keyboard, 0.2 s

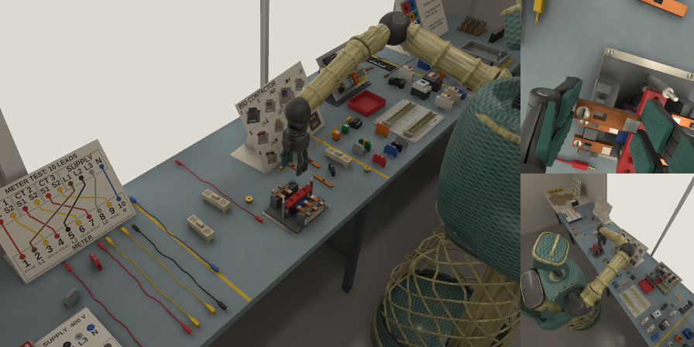R 120 1145 1321, 0 100 1, 72 0 -70, 56. Base. Camera 1298, 0 67 74, 100 0 0

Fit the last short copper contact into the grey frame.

> a5 f23 s10 x6
